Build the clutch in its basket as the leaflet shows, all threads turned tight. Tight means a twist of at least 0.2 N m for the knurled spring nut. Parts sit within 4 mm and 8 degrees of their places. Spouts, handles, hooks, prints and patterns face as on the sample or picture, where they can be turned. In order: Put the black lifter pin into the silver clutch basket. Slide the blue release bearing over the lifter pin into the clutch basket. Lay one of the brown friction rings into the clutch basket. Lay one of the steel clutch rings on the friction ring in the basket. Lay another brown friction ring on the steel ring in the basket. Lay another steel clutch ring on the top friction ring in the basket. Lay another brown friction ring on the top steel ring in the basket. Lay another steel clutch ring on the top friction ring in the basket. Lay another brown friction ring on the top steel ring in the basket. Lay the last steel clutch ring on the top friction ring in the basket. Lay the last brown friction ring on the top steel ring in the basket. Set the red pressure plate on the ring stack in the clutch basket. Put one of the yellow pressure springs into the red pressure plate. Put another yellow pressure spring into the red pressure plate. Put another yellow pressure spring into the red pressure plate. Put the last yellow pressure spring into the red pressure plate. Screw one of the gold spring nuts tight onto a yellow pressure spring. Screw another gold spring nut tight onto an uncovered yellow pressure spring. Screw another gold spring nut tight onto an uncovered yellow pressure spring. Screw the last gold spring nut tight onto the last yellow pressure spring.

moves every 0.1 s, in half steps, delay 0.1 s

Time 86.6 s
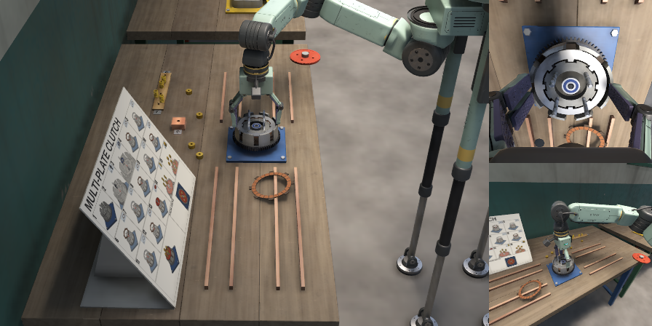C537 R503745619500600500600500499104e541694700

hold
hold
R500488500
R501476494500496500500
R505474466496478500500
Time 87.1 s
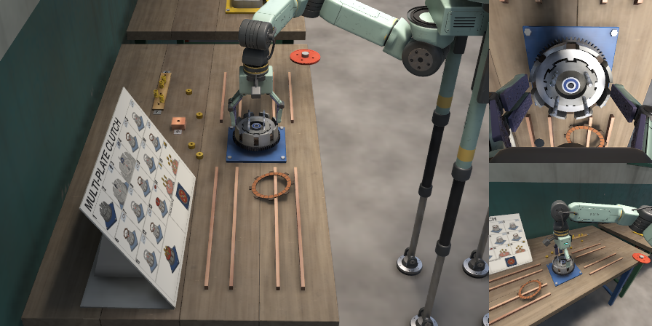C537 R503744619501600500600499499105e542694700

R512484435494456497500
R516498403491434493500
R520510383491418491509
R523520375491412489500
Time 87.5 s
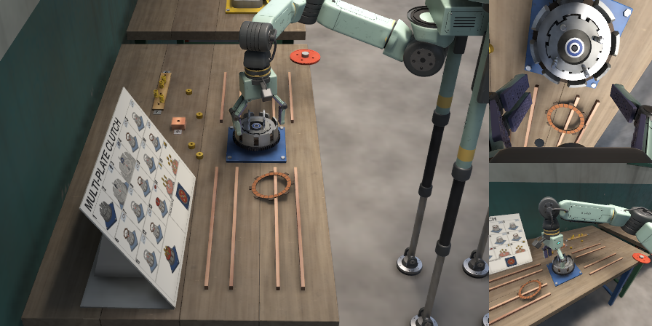C537 R506741604505600496594497535105e538695691

R522526377491414487500
R522532385493420487500
R518538401495430490500
R514544433497452494500
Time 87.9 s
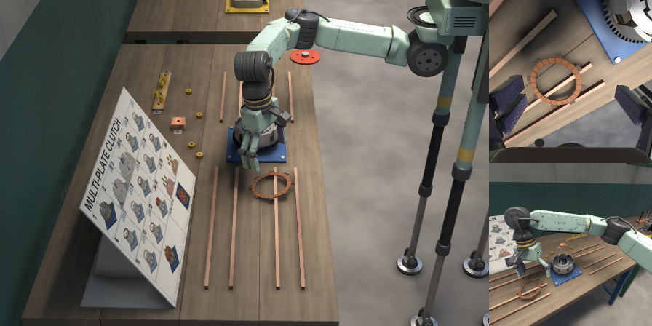C537 R511747579516599497556493582114e533702667

R505550464498474496500
R499544488
R498534496
R500518500500500502500
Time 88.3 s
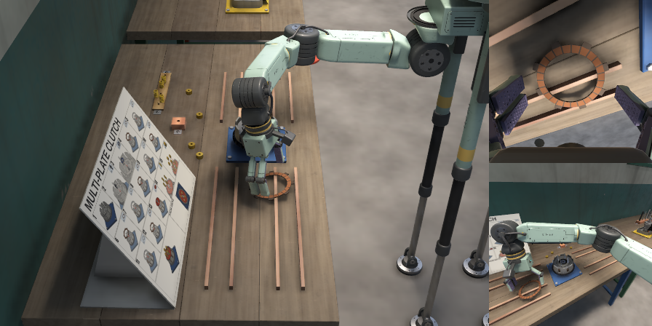C537 R512756572520598500540492591114e533708655

hold
R500500502
hold
hold
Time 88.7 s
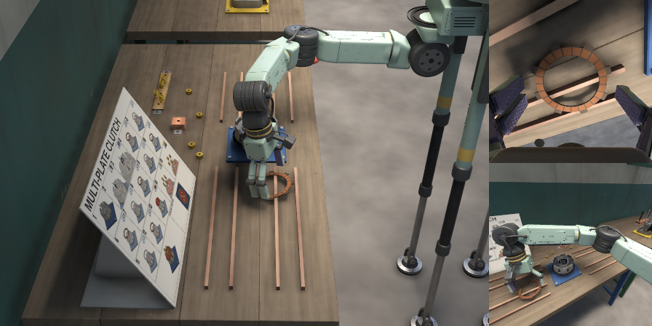C537 R512758572519598500540492591114e533709655

R500506500
R500514500498500500500
R498518500
R498518500
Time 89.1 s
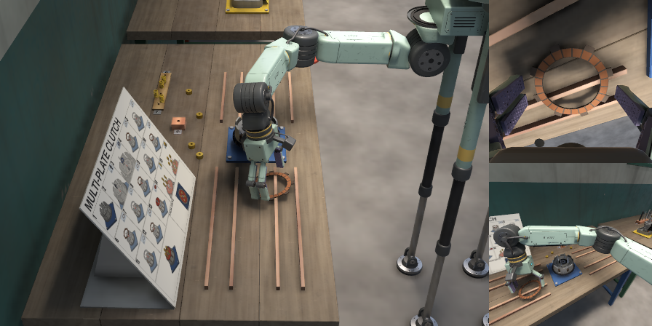C537 R512760572519598499540493591114e532710656

R500512500
hold
R500502500
R500502500500500500482
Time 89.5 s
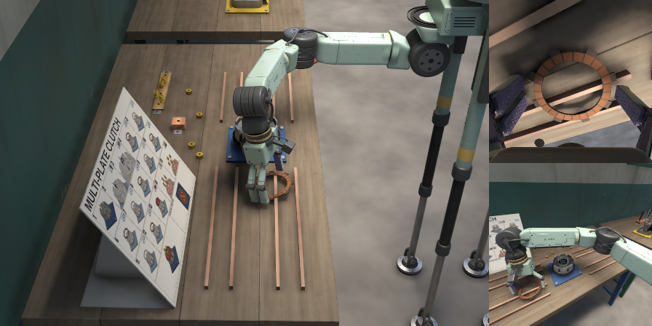C537 R512762572519598499540493591114e532711656

hold
hold
hold
hold
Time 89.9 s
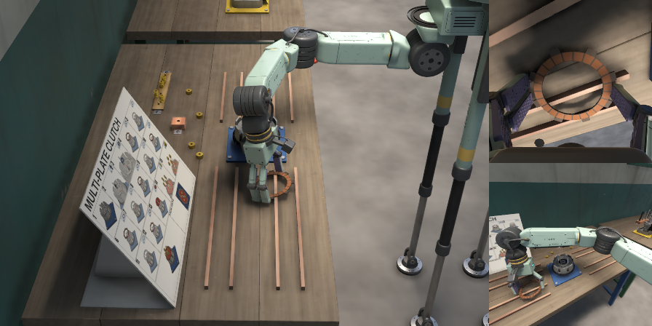C537 R512762572519598499540493591103e532711656

hold
hold
R500502498498500500490
hold
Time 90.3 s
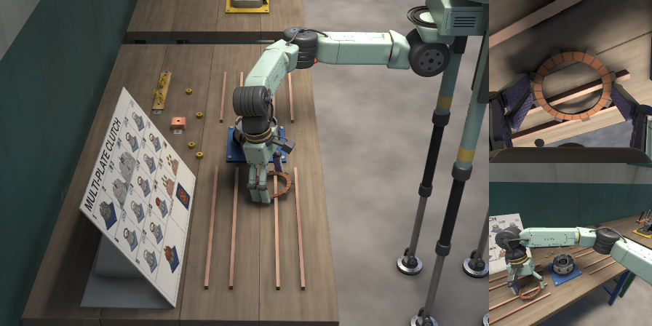C537 R512762572519598500540492591103e532711656

hold
hold
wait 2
R500490500
R500474500
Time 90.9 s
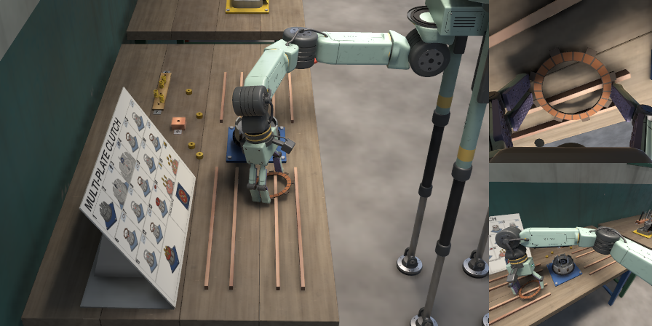C537 R512762572520598499540493591102e532711656

R499444506500500502500
R497418516
R493402540501500506500e510434529
R488404565501500508500e513424555
